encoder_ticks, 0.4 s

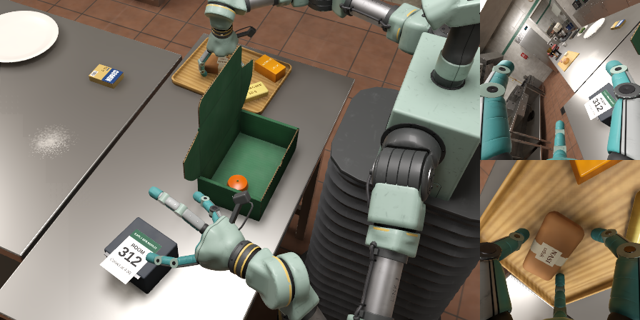R joints 87 24 -94 65 -131 106 82, 627 -213 909, 4 -14 -99, -27 95 -15, 104, tips 0 -60 146, 52 30 146, -52 30 147. L joints -17 53 65 128 105 -70 87, 401 489 1189, 97 -20 -11, -22 -92 -31, 142, tips 0 82 147, 71 -41 147, -71 -41 147. Torso joints 368. Base. Camera 80 957 2019, 24 -59 -77, -91 -41 3
3042,2323,974,2788,554,3254,2982,104,0,-60,146,52,30,146,-52,30,147,1849,2650,2785,3510,3244,1255,3043,142,0,82,147,71,-41,147,-71,-41,147,368,0,0,2048

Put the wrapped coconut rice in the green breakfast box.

3041,2324,974,2788,554,3254,2983,76,0,-45,146,40,23,146,-39,23,147,1850,2650,2785,3510,3244,1255,3043,142,0,82,147,71,-41,147,-71,-41,147,368,0,0,2048
